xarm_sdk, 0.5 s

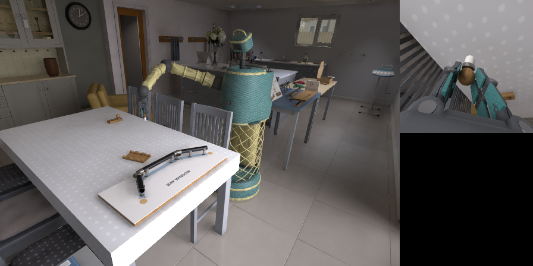R 745 -469 884, -20 -32 -93, 81 -59 3, 33. Base. Camera 1713 1032 1483, -68 -61 -40, -68 74 2
arm.set_servo_cartesian([744.8, -469.1, 883.8, 177.9, 21.8, 52.9])
arm.set_gripper_position(247)
base.move(0.0, 0.0, 0.0)

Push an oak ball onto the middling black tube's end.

arm.set_servo_cartesian([713.1, -346.1, 881.2, 178.8, 13.2, 42.6])
arm.set_gripper_position(173)
base.move(-0.1, 0.0, 0.0)
